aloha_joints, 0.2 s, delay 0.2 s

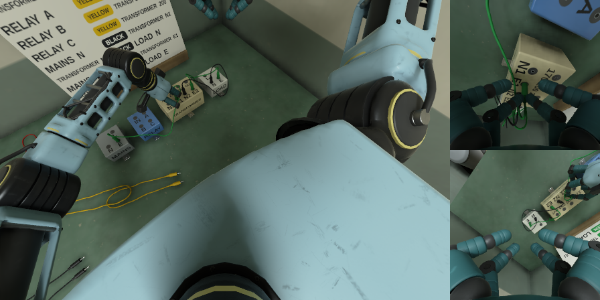R joints 118 65 -100 98 104 -104 -13, 458 -332 331, 0 -1 -100, 68 73 -1, 33, tips 19 -24 109, 19 24 109, -19 17 131, -19 -17 131. L joints 69 -7 -77 54 68 -68 -102, 532 -152 101, 14 -35 -92, 94 34 2, 32, tips 19 24 109, 19 -24 109, -19 -9 129, -19 8 130. Torso joints 772. Base. Head -40 68. Camera 95 -38 597, 29 -24 -92, -64 -76 0
[1.201, -0.128, -1.347, 0.946, 1.178, -1.179, -1.776, 0.29, 0.019, 0.024, 0.109, 0.019, -0.024, 0.109, -0.019, -0.009, 0.129, -0.019, 0.008, 0.130, 2.062, 1.127, -1.744, 1.710, 1.812, -1.814, -0.232, 0.29, 0.019, -0.024, 0.109, 0.019, 0.024, 0.109, -0.019, 0.017, 0.131, -0.019, -0.017, 0.131, 0.772, 0.000, 0.000, 0.000, -0.700, 1.180]

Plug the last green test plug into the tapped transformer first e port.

[1.190, -0.172, -1.353, 0.858, 1.181, -1.161, -1.816, 0.29, 0.019, 0.024, 0.109, 0.019, -0.024, 0.109, -0.021, 0.001, 0.126, -0.020, -0.002, 0.126, 2.057, 1.119, -1.746, 1.691, 1.811, -1.813, -0.244, 0.29, 0.019, -0.024, 0.109, 0.019, 0.024, 0.109, -0.019, 0.017, 0.131, -0.019, -0.016, 0.130, 0.771, 0.000, 0.000, 0.000, -0.700, 1.180]
